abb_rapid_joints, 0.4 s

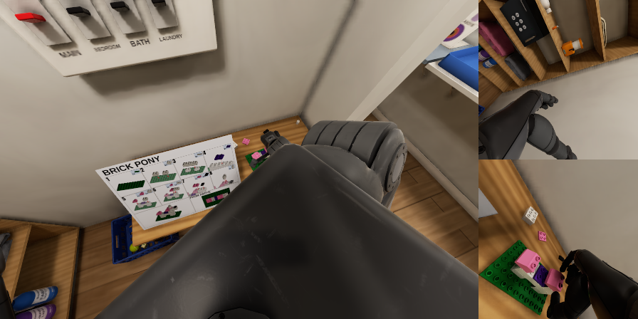R joints -37 13 17 131 -10 -66 14, 215 -420 811, -12 -36 -93, 94 -34 1, 25, tips 15 19 107, 17 74 108, 7 43 68, -10 41 59, -22 41 53. L joints 11 37 -9 123 -16 -62 163, 533 357 1128, 97 -21 14, -25 -88 40, 96, tips 15 12 123, 21 -106 124, 4 -106 125, -13 -107 122, -28 -104 102. Torso joints 364. Base. Head -44 62. Camera 37 -44 1437, 34 -33 -88, -69 -72 0
T_ROB_R: MoveAbsJ [-36.8,13.1,16.7,131.2,-9.9,-65.8,13.8], vmax, fine, tool0;
T_ROB_R: g_MoveTo 25.1;
T_ROB_R: Set_thumb [15.3,18.5,106.6];
T_ROB_R: Set_index [16.7,74.1,107.8];
T_ROB_R: Set_middle [6.6,43.1,68.0];
T_ROB_R: Set_ring [-9.8,41.3,59.1];
T_ROB_R: Set_little [-22.0,40.8,53.3];
T_ROB_L: MoveAbsJ [11.0,37.0,-8.5,122.5,-15.7,-61.8,163.3], vmax, fine, tool0;
T_ROB_L: g_MoveTo 96.0;
T_ROB_L: Set_thumb [15.1,12.0,123.1];
T_ROB_L: Set_index [21.1,-105.7,124.2];
T_ROB_L: Set_middle [4.0,-106.2,125.3];
T_ROB_L: Set_ring [-12.5,-106.9,121.5];
T_ROB_L: Set_little [-28.1,-104.4,102.2];
Set_torso [363.9];
Set_base [0.0,0.0,0.0];
Set_head [-44.0,61.9];

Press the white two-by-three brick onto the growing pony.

T_ROB_R: MoveAbsJ [-36.7,20.4,17.7,134.3,0.3,-67.1,8.5], vmax, fine, tool0;
T_ROB_R: g_MoveTo 28.2;
T_ROB_R: Set_thumb [16.0,16.9,106.5];
T_ROB_R: Set_index [15.9,76.9,107.9];
T_ROB_R: Set_middle [6.6,43.7,73.7];
T_ROB_R: Set_ring [-9.8,41.0,64.0];
T_ROB_R: Set_little [-21.5,39.9,58.1];
Set_head [-43.9,61.9];
